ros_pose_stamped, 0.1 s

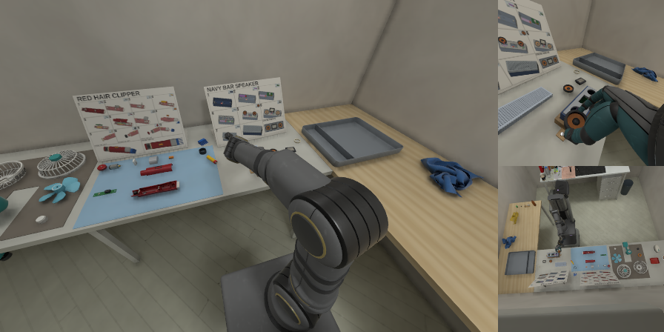R 501 -20 101, 49 8 -87, 16 -99 0, 23, tips 13 14 104, 12 62 105, 5 38 53. Base. Head -16 44. Camera 18 136 549, 69 -20 -70, -27 -96 0
pose: {position: {x: 0.5009, y: -0.0198, z: 0.1015}, orientation: {x: -0.963, y: -0.077, z: -0.259, w: 0.023}}
gripper: {position: 0.0233}
thumb: {thumb_x: 0.0133, thumb_y: 0.0142, thumb_z: 0.1044}
index: {index_x: 0.0121, index_y: 0.0624, index_z: 0.1054}
middle: {middle_x: 0.0051, middle_y: 0.0378, middle_z: 0.0527}
base: {forward: 0.0000, left: 0.0000, turn_left: 0.000}
head: {pan: -0.278, tilt: 0.769}

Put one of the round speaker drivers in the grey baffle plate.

pose: {position: {x: 0.5064, y: -0.0678, z: 0.0908}, orientation: {x: -0.966, y: -0.007, z: -0.258, w: 0.000}}
gripper: {position: 0.0082}
thumb: {thumb_x: 0.0146, thumb_y: 0.0313, thumb_z: 0.1013}
index: {index_x: 0.0149, index_y: 0.0460, index_z: 0.1020}
middle: {middle_x: 0.0051, middle_y: 0.0378, middle_z: 0.0526}
base: {forward: 0.0001, left: 0.0000, turn_left: 0.000}
